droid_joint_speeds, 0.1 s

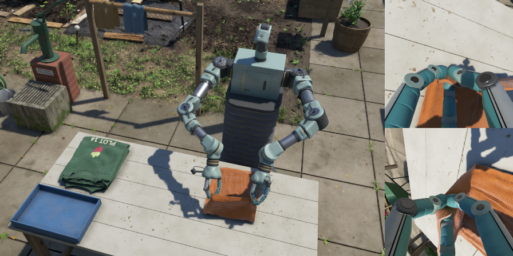R joints 75 21 -81 71 -152 69 59, 743 -98 124, 64 12 -76, -73 38 -57, 0, tips 0 -9 144, 4 -1 145, -10 2 146. L joints 98 21 -120 78 -134 49 26, 729 114 144, 66 -9 -75, 54 -64 55, 2, tips 0 8 147, 7 -5 148, -9 -4 149. Torso joints 379. Base. Camera 1757 86 1523, -71 -19 -68, -27 96 1

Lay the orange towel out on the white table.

[-0.11, 0.10, -0.04, 0.28, -0.19, 0.05, 0.20, 0.71, 0.000, 0.000, 0.000, 0.000, 0.000, 0.000, 0.000, 0.000, 0.000, -0.09, 0.09, -0.02, 0.32, -0.43, 0.12, 0.36, 0.64, 0.000, 0.000, 0.000, 0.000, 0.000, 0.000, 0.000, 0.000, 0.000, 0.000, 0.000, 0.000, 0.00]
